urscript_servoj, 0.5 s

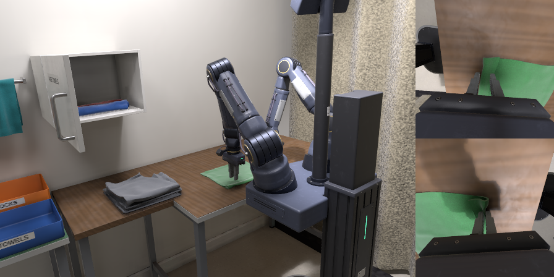R joints -17 50 -9 123 -69 15 -15, 376 -124 18, 9 1 -100, -99 -6 -9, 5. L joints -20 46 -3 119 -43 26 -30, 380 87 59, 4 0 -100, 100 2 4, 23. Torso joints 538. Base. Camera -718 958 665, 80 -53 -28, -57 -82 -6
servoj([-0.2945, 0.8708, -0.1512, 2.1508, -1.1964, 0.2554, -0.2647]) # right
rq_move(243) # right
servoj([-0.3448, 0.7948, -0.0455, 2.0748, -0.7573, 0.4583, -0.5314]) # left
rq_move(201) # left
set_torso([0.538])
set_base([0.000, 0.000, 0.0000])

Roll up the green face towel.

servoj([-0.2939, 0.8729, -0.1516, 2.1495, -1.1970, 0.2546, -0.2647]) # right
rq_move(242) # right
servoj([-0.3879, 0.8684, -0.1106, 2.0748, -0.8322, 0.3618, -0.4937]) # left
